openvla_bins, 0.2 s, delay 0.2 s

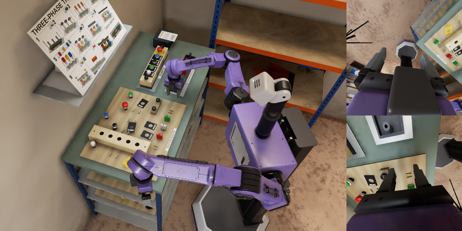R 2 -121 1704, -2 59 81, 95 27 -17, 48. L -104 275 1129, -3 59 81, -18 -80 58, 94. Base. Camera 1397, 3 -59 -81

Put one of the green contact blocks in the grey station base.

120 154 116 128 127 128 130 128 128 128 128 128 128 255 128 128 128
